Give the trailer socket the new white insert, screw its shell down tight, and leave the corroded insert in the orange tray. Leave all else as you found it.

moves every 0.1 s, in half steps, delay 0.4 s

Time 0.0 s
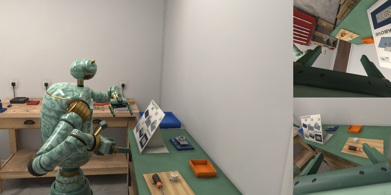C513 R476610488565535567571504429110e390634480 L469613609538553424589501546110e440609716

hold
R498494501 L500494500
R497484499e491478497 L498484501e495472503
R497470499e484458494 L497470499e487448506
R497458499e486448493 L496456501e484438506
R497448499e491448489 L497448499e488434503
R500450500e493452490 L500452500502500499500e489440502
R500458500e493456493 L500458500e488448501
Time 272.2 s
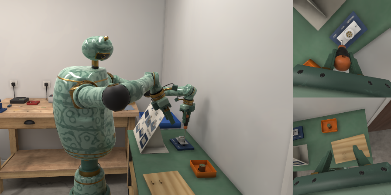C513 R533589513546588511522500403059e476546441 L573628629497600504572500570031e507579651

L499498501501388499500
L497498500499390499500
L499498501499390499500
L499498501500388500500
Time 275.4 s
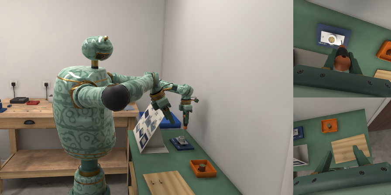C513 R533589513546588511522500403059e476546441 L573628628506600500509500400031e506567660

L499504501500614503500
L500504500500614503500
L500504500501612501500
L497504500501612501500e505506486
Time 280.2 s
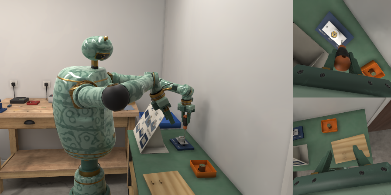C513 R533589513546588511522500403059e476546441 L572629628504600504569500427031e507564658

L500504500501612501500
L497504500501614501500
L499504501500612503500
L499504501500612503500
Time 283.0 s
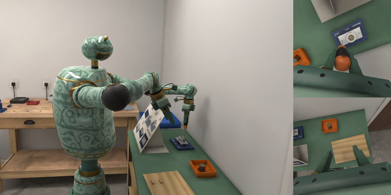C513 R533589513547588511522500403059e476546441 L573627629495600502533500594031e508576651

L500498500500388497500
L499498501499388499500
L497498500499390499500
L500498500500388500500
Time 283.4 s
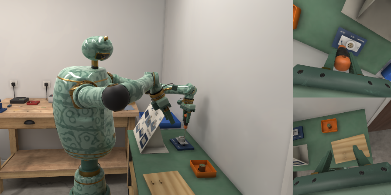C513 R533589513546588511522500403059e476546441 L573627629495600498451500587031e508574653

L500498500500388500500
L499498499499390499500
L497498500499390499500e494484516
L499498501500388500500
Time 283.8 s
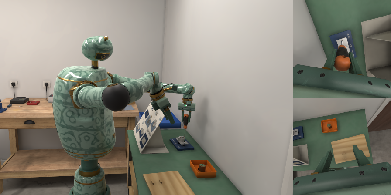C513 R533589513546588511522500403059e476546441 L573627629499600495402500520031e507572657

L499498501500388500500
L499498499500390497500
L499498499500388497500
L497498500499388499500
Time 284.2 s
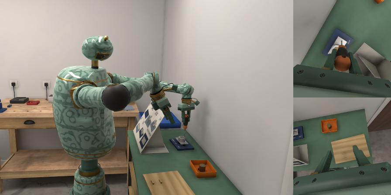C513 R533589513546588511522500403059e476546441 L573627629503600496421500439031e506570660

L499498499499390499500
L500498500499390499500e507476490
L500498500500396497500
L499504499500436500500
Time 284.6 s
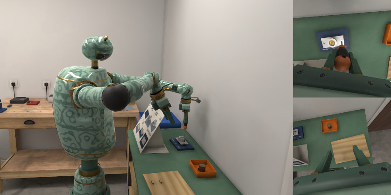C513 R533589513546588511522500403059e476546441 L572628628506600500495500400031e506566660

L497512500500480500500
hold
L499504501500500500500
hold
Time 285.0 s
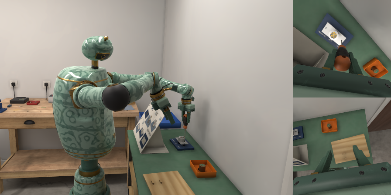C513 R533589513546588511522500403059e476546441 L573628628504600504566500425031e507562658

hold
L499504501501550501500
L499504501500598503500
L499506501500614503500
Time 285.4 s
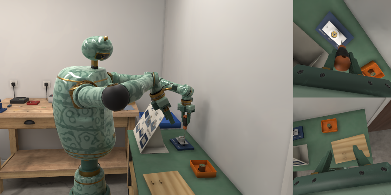C513 R533588513547588511522500403059e476546441 L572629628505600504569500428031e507562658

L499506501500614503500
L499506501500616503500
L499506501500616503500
L499506501500616503500
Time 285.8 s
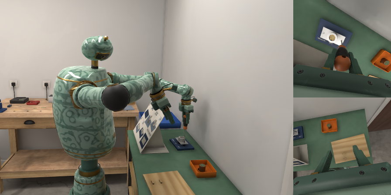C513 R533589513546588511522500403059e476546441 L573629628506600502529500404031e506564659

L499506501501616501500e501512496
L499506499501616501500
L500506500501616501500
L500506500500616503500
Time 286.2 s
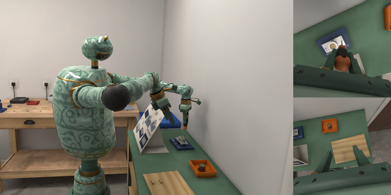C513 R533589513546588511522500403059e476546441 L573629628505600497455500411031e505569660

L499506501500616503500
L497506500500618500500
L497506500500616500500
L500506500500616503500
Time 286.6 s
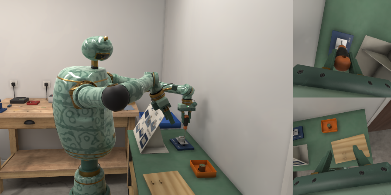C513 R533589513547588511522500403059e476546441 L573629629501600495403500477031e506571659

L500506500500616503500e506504481
L497506500500616500500
L497506500500616500500
L500506500500616503500
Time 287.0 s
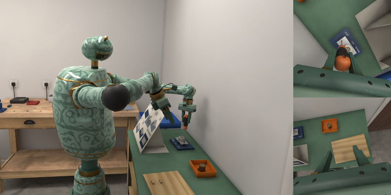C513 R533588513547588511522500403059e476546441 L573629629496600496427500569031e507574655

L500506500500618503500
L497506500499618501500
L497506500499610501500
L497506500499570501500
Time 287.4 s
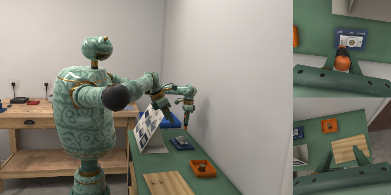C513 R532589513547588511522500403059e476546441 L573629629495600500495500600031e508575652

L499506499499528501500
hold
L500500500500500500500
hold
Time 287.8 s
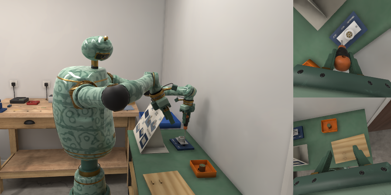C513 R533588513547588511522500403059e476546441 L573629629497600505575499566032e508578651

hold
hold
hold
L500488500
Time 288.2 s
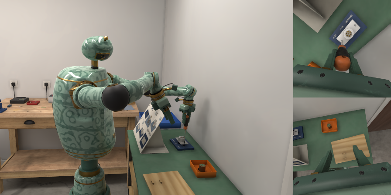C513 R533589513546588511522500403059e476546441 L573629629497600505577500564031e508578651

L499476499500500500500
L494456495499492499500
R496498499503502500500 L488450486497480497500
R496500502509512502500 L481458470493456499500
R497504506519526506500 L475468450487434502500
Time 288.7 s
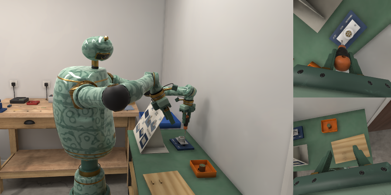C513 R533589513546588511522500403059e476546441 L573628629496600504577500564031e508578651

R495506509533544511500 L468478439485416505500
R491508510546562517500 L465482434485402508500
R488510513552574523500 L462484431484398512500
R489510515555578525500 L464484433482400514500
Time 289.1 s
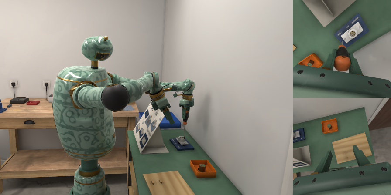C513 R532589513546588512516505401059e476547441 L570619623497600500559502581031e508574654

R491508516555580528500 L467486435482398517500
R489508515553580531500 L467486438483400522500
R489510515553580534500 L466486440483402528500
R489510515553580537500e487500494 L464486441483402531500
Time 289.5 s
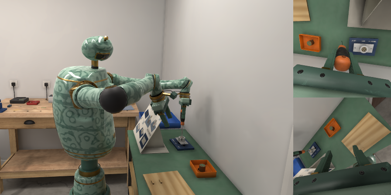C513 R531591515542589520473534410059e475548440 L564615610496599487499513599031e507571656

R488510513550578543500 L462486444483402533500
R488508513549576544500 L462486447484404536500
R489508515546576547500 L463488448485406540500e495484512
R489508515545576551500 L462490450484408545500e495482512
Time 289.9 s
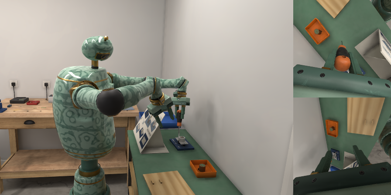C513 R529593519537587533421548463059e472550438 L557612597496596472429517568031e506568659

R489508515544574553500 L462490452483408549500
R489508515543574554500 L462490455483410552500
R488510513540572557500 L461490457484414553500
R488508513539570562500 L461492457485416556500
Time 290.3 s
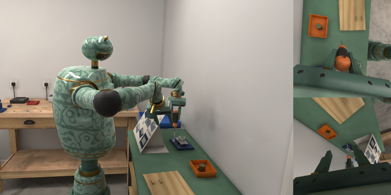C513 R527595522530584546408511538059e470550437 L548609583496590456401491492031e505565662

R489508515537570563500 L461494460483418560500
R489508515535568566500 L461494462482420565500
R487508515533566568500e499496499 L461494465484422569500e496498507
R488508513531566571500 L463496467485426570500e496486507
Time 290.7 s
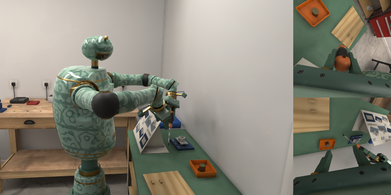C513 R524597525523579557449460576059e469552436 L539607573496582442438453438031e504563664

R489506515531564573500 L464498468484428572500
R489506515530562575500 L466500472484430575500
R488508513527560578500 L466502475486434579500
R488508513523556579500 L469502475485438580500
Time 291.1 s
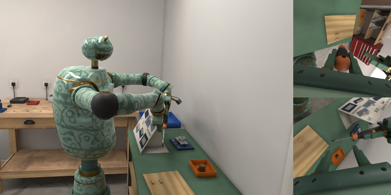C513 R522599529516573567520431570059e468552435 L531606564495571430512431429031e503562666

R489506512521552575500 L472504477486444579500
R489506512518546570500 L474506482487450572500
R492504509513534555500 L479506487490462556500
R495502506509522535500 L488504492494478537500
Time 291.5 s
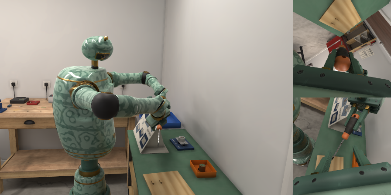C513 R520601531509566575576447537059e469552436 L525606559496561421572447455031e502559668

R497500503505512515500 L494500497497490519500
R500500500502504504500
hold
hold
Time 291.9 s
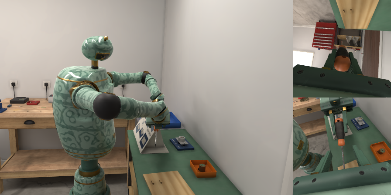C513 R518602534503559581600492502059e470553436 L519607554497550414599492492031e502559667

R496502510497500500489
R496508523
R496516534494500500500
R497522543493502499500
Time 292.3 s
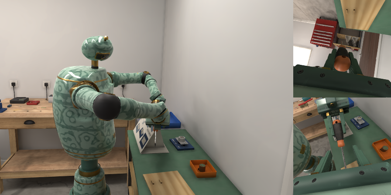C513 R518602534503557582600500496059e470553436 L519607554497549413600500496031e502559667

R498526544496502499500 L500500500499498499500
R499526540
R500522530 L499498499500500500500
R500514518
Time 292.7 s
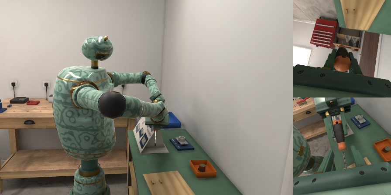C513 R518604538503560580600500496048e474552439 L519607554497549413600500496031e502559667

hold
R499500501
hold
R499498501500500500482
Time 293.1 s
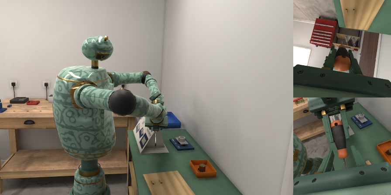C513 R518610547504561579600500496048e482551444 L519607554498549413600500497031e502559667

hold
hold
hold
R500500500500500500470
hold
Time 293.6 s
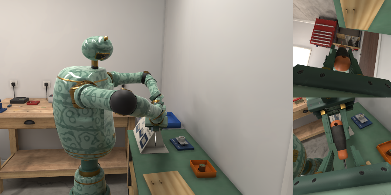C513 R518611548504561579600500495047e483551445 L519607554498549413600500497031e502559667

hold
hold
hold
hold
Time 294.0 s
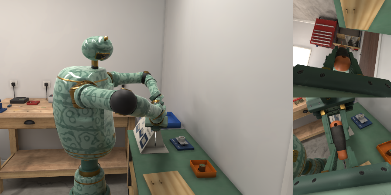C513 R518611548504561579600500495026e483551445 L519607554497549413600500497031e502559667

L499498501500500500533
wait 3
L499496507
L500488521
R498500496 L501476544
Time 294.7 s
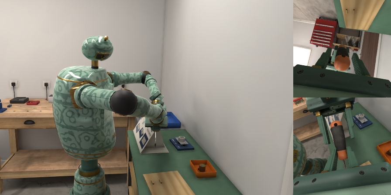C513 R518611548504561579600500495026e483551445 L519607554497549413600500497065e502559667

R496506486 L500464569500498500500
R497522470496498499500 L498460589504496501500
R500542452490494499500 L494464599510492501500
R503562433484488499500 L492472605513486501500
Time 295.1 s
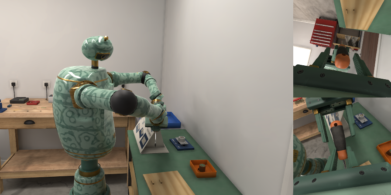C513 R518611548504561579600500495026e483551445 L519606556497549413600500497064e501559670

R506582422480484498500 L488478610517484502500
R508596419474482499500 L486482608519484503500
R510600415472480499500 L487484604517484502500
R511598416473480497500 L489486587516486501500
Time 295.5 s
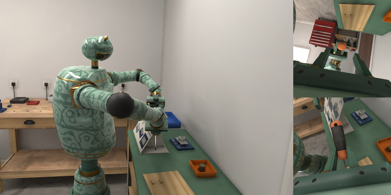C513 R518616542502564577600499497026e480555443 L518598575501552414600500501064e487556684

R510594420473480497500 L492490560511490502500
R508580432477484498500 L496496534507494501500
R507556450483488498500 L499498513
R504530471
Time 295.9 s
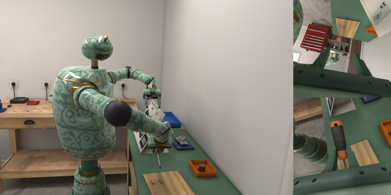C513 R520636524493576565599499511026e479561442 L515594598511561422599500514064e466554697

R501510490496498499500 L499500501
hold
hold
hold
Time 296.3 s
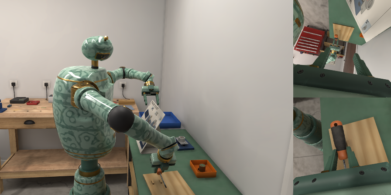C513 R522652510488584552597500523026e481566444 L514593607515566426598499519064e458555700

R500510500
R500520500
R499534501500502500500
R500546503
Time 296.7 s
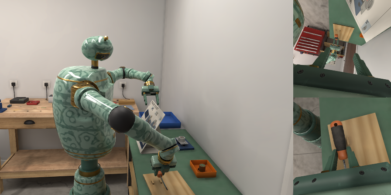C513 R522655508488586549597500525026e482567444 L514593607515566426598499519064e458555700

R500546503
R500540500
R499532499
R499522499e506508508
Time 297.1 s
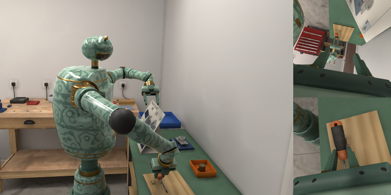C513 R522659508487586549597500524026e483569445 L514593607515566426598500519064e458555700

R500512500
R500508500
R500510500
hold
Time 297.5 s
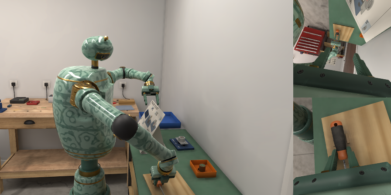C513 R522668509488586549597500524026e484575448 L514593607515566426598500519064e458555700

hold
R501500499
hold
hold
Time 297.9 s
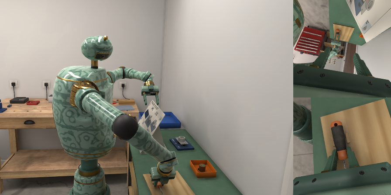C513 R522670509488586550597500524026e485575449 L514593607515566426598499519064e458555700

hold
hold
hold
hold
